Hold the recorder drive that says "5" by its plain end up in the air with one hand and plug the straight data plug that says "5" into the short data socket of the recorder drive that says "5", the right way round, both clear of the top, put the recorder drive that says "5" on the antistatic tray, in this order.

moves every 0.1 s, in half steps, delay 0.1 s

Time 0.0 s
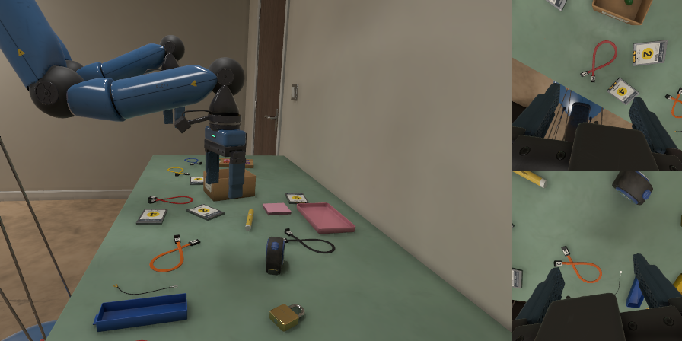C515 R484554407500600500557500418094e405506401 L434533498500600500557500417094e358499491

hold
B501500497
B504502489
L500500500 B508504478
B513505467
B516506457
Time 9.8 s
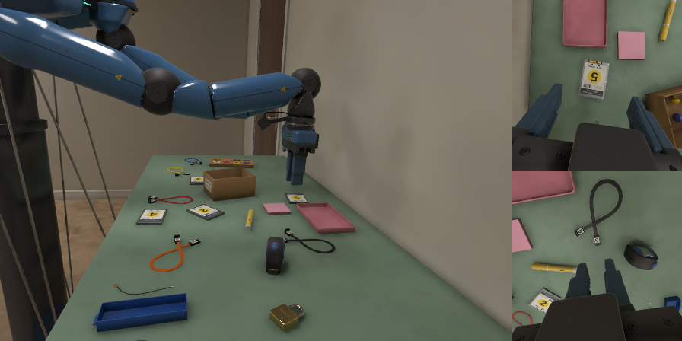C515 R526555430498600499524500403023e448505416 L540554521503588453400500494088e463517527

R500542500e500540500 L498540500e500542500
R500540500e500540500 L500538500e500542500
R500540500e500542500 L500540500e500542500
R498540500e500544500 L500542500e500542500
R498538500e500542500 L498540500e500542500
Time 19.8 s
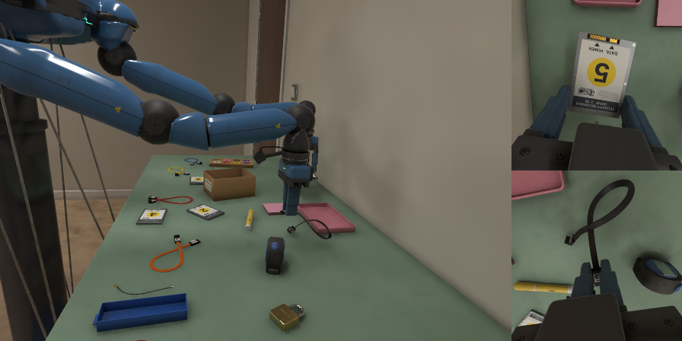C515 R524575430498600499523500403013e447520416 L548573528502596472400500495069e469517525

R498456500e500456500 L500456500e500458500
R500458500e500458500 L500458500e500458500
R500460500e500460500 L500460500e500460500
R500464500e500462500 L498464500e500462500
R498476500e500464500 L498476500e500464500
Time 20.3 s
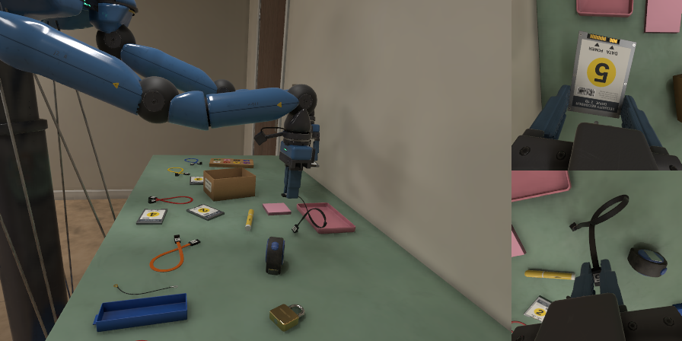C515 R524563430498600499523500403013e447509416 L548562528502596472400500495069e469506525

R498490500 L500490500
hold
hold
hold
hold
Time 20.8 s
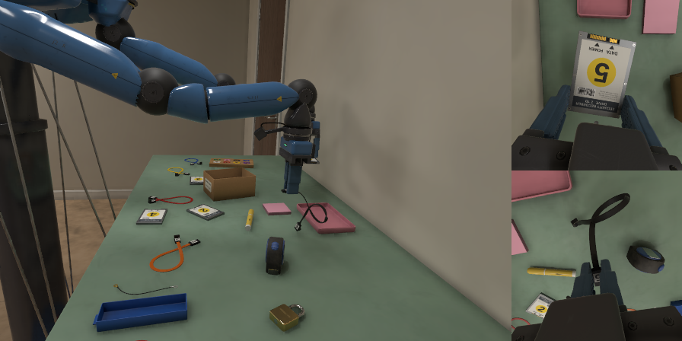C515 R524562430498600499523500403013e447504416 L548560528502596472400500495069e469501526

L498496498
hold
hold
R494496501504512501500 L490496490499500496500
R489492504509524502500 L481492477500500492500
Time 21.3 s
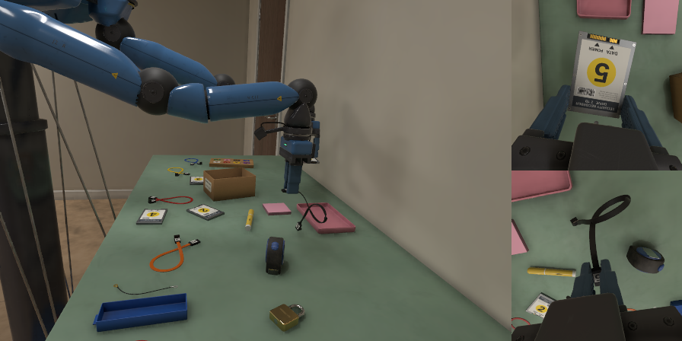C515 R524561430498600499523500403013e447504416 L548560528502596472400500495069e469501525

R483488506513534501500 L468490466502498489500
R479486506516542499500 L461486459501498487500
R475484509518548498500 L452486449501500485500
R474482512520554498500 L447482440500500482500
R474482512520558496500 L442480437502498479500
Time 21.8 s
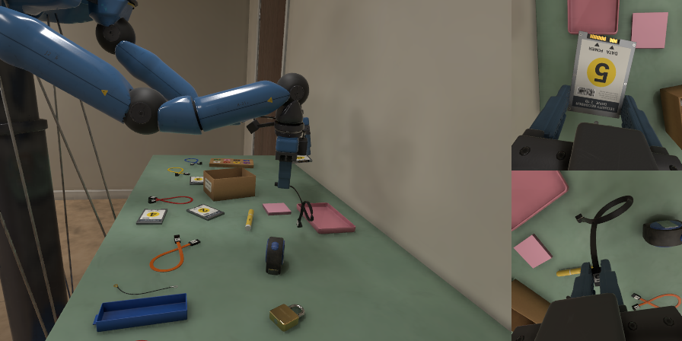C515 R519558433501599514483514403013e442514413 L538557516515595474401514494069e456524519

R474482512521560494500 L442480437502498479500
R475480509520560490500 L444480436500500482500
R477480507518560488500 L444480436500500482500
R477480509516560487500 L443480434502500479500
R477480509515560485500 L441480435501500477500
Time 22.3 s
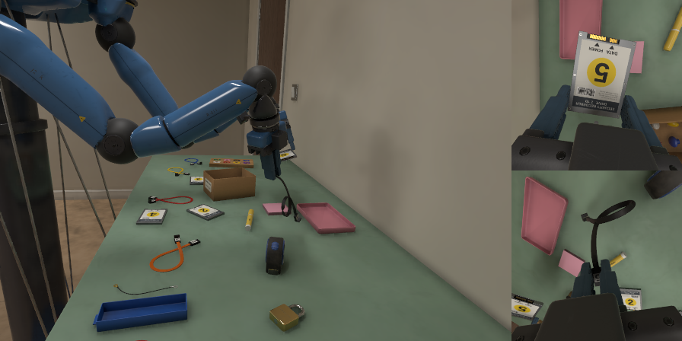C515 R512553435523594526436534432013e429530410 L522551499534591476406533493069e438541510

R478480505513560483500 L442480437500500480500
R478480503510560481500 L444480436500500480500
R479482508507556482500 L448480439500500480500
R481484516505550485500 L452482447498500482500
R483486528503538487500 L463486461499500486500
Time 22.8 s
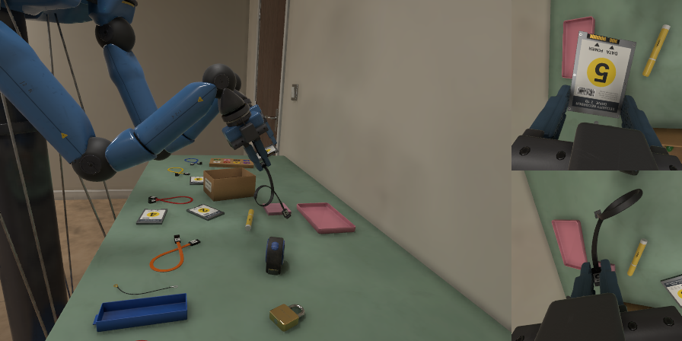C515 R507548437548586516418551474013e414542412 L508546483551583477414550493069e419551503

R489492543500522492500 L476492472500500492500
R493496546499510496500 L487496484499500496500
R494500542 L495498495
R497500527
R498500511
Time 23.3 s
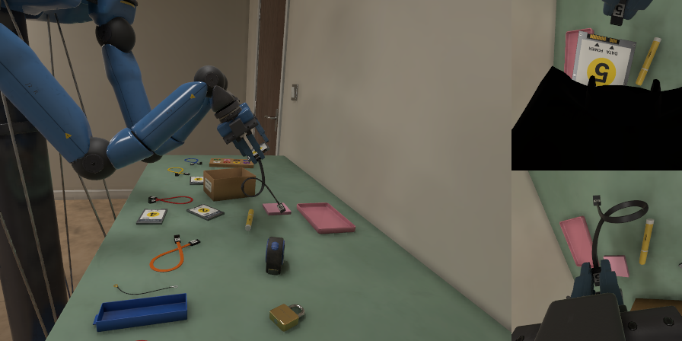C515 R504546448556582507418557492013e410543418 L502544476557579477418557492069e412553501

hold
hold
R500498500
hold
hold
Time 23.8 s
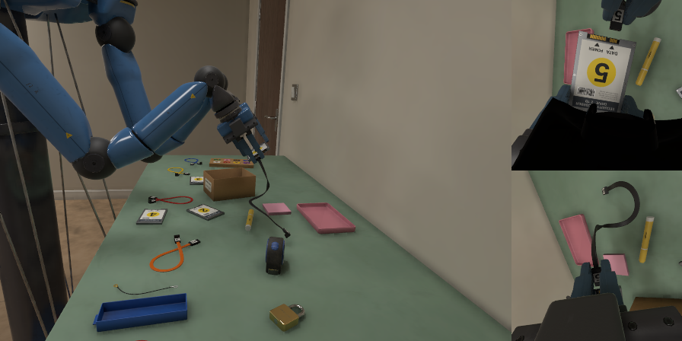C515 R503546448556582507418557492013e410543419 L502544476557579477418557492069e412553501

R498496500
hold
hold
L498498500
hold
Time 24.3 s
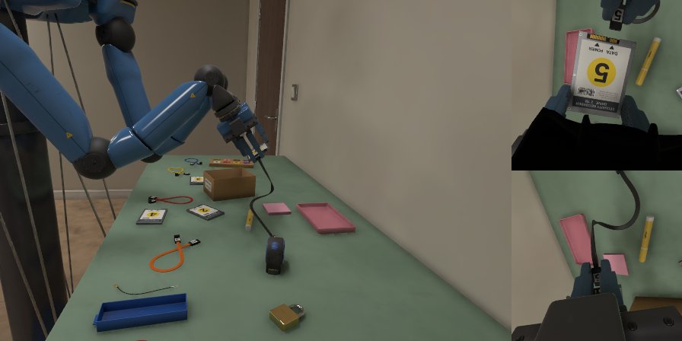C515 R503545449556582507418557491013e410543419 L502544476557579477418557492069e412553501

hold
hold
hold
hold
hold
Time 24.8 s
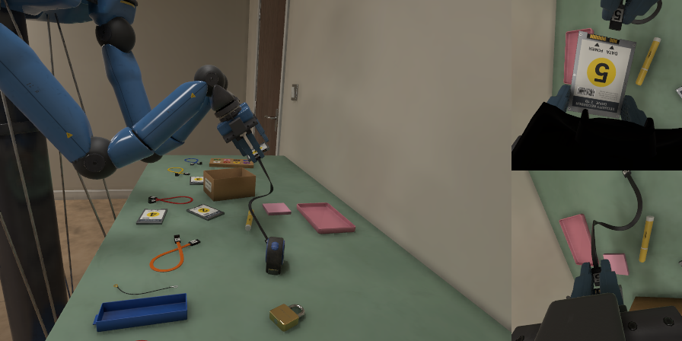C515 R503545449556582507418557491013e410543419 L502544476557579477418557492069e412553501

R499500504
R498502509
R498500509
R498500509
R498498509502500500500
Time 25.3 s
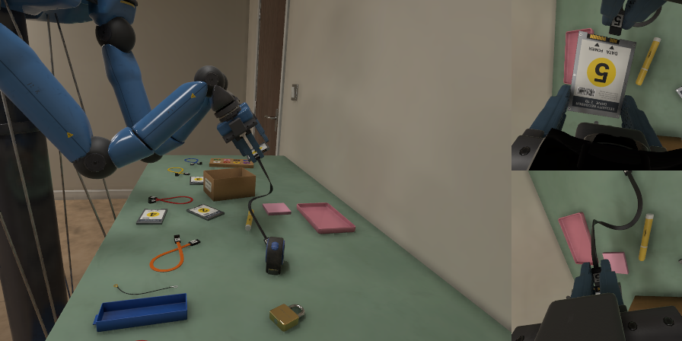C515 R503546450556583507418557491013e410543420 L502544476557579477418557492069e412553501

R498498509
R498500511502498500500
R499500515502498502500
R497500515502498502500
R498498519504496499500
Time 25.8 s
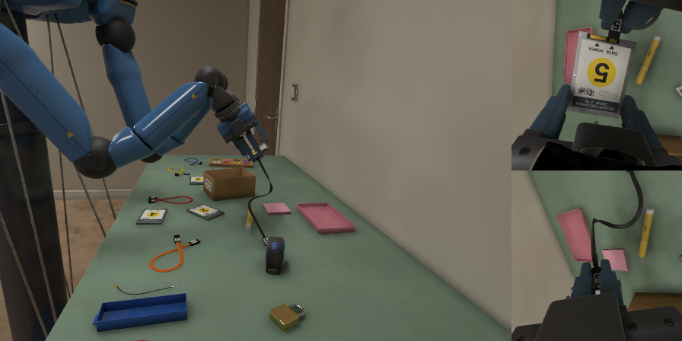C515 R503546452556583509418556492013e410543420 L502544477557579477418556492069e412553501

R497498523504496499500
R495498524504496501500
R496498521
R497500517
hold
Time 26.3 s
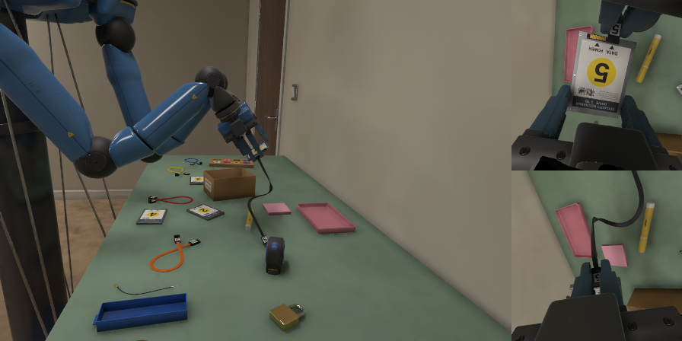C515 R503546454555582512418556492013e410543420 L501544478557579478418557492069e412553501

hold
R497498507498500500500
R497496496496502499500
R498496490494504499500
R499498486492504500500
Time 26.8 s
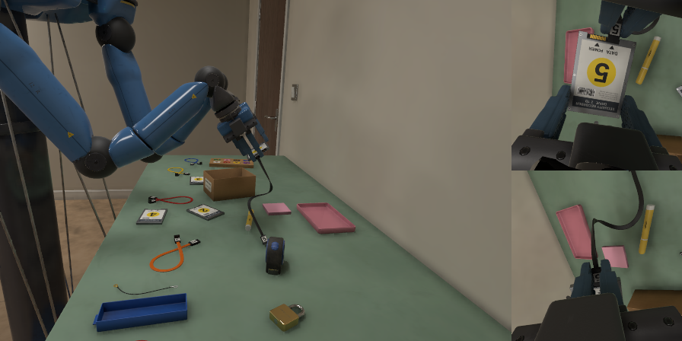C515 R503546453556582510418557492013e410543420 L502544477557579477418557492069e412553501

R500500490492504500500
L500498502504496499500
hold
R499500494
hold
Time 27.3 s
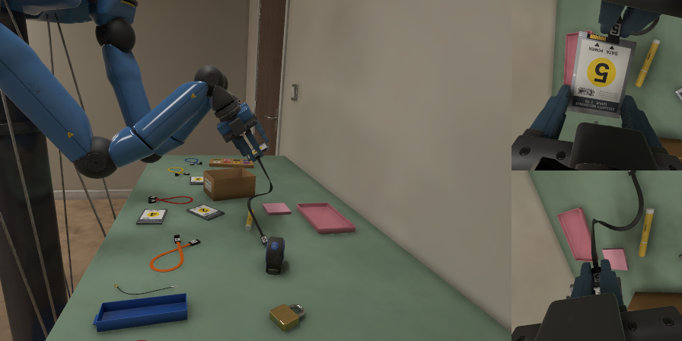C515 R503545452556582509418557492013e410543420 L502544476557579475418557492069e412553501

R500500498
R500502500496504499527
hold
R498500498494502501500
hold
R500500500
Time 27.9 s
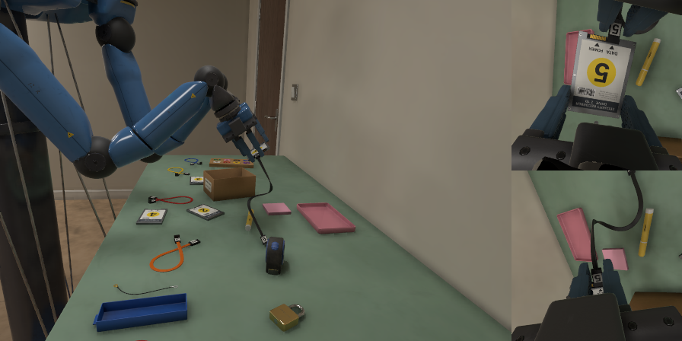C515 R503546452556582509418557492018e410543420 L502544476557579476418557492069e412553501

hold
R498498500
R491486496
R481474488498502498540
R469464480500500498540
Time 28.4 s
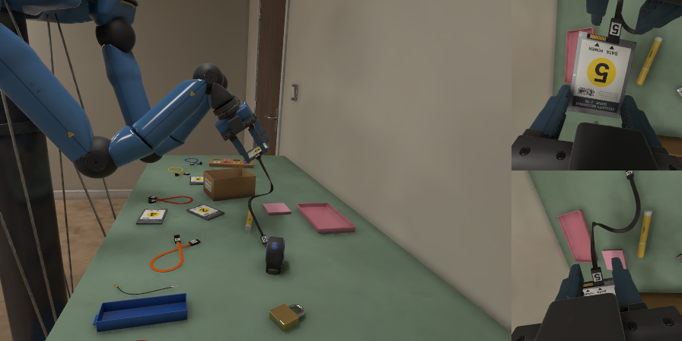C515 R502544451556583507418556492040e410543420 L502544476557579478418557492069e412553501

R457460472504500497540 L500500498
R442456467507498494540 L513500493499500506500
R431456463511494494540 L530502486499498515500
R431460461513494493530 L552504477498496521500
R437464464511496494500 L570504471499494527500
